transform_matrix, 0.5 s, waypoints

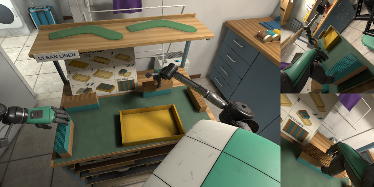R 695 -198 970, 8 -1 -100, 99 -10 8, 39, tips 15 17 125, 21 72 125, 4 72 125, -13 72 122, -28 90 109. L 523 350 1022, 22 -18 -96, 8 98 -17, 64, tips 15 -7 125, 21 -86 125, 4 -86 125, -13 -87 122, -27 -89 109. Base. Camera 59 113 1643, 64 -21 -74, -30 -95 1
right matrix: 0.100 0.992 0.078 0.695 0.995 -0.099 -0.010 -0.198 -0.002 0.078 -0.997 0.970; gripper: 0.039; thumb: 0.015 0.017 0.125; index: 0.021 0.072 0.125; middle: 0.004 0.072 0.125; ring: -0.013 0.072 0.122; little: -0.028 0.090 0.109
left matrix: -0.972 0.084 0.218 0.523 0.044 0.983 -0.180 0.350 -0.230 -0.165 -0.959 1.022; gripper: 0.064; thumb: 0.015 -0.007 0.125; index: 0.021 -0.086 0.125; middle: 0.004 -0.086 0.125; ring: -0.013 -0.087 0.122; little: -0.027 -0.089 0.109
base: 0.000 0.000 0.000

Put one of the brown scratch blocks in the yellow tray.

right matrix: 0.003 0.998 0.060 0.679 1.000 -0.002 -0.024 -0.196 -0.023 0.060 -0.998 0.993; gripper: 0.023; thumb: 0.016 0.034 0.121; index: 0.020 0.064 0.124; middle: 0.004 0.070 0.124; ring: -0.013 0.070 0.121
left matrix: -0.972 0.084 0.218 0.523 0.045 0.983 -0.180 0.350 -0.229 -0.165 -0.959 1.022; little: -0.028 -0.089 0.109
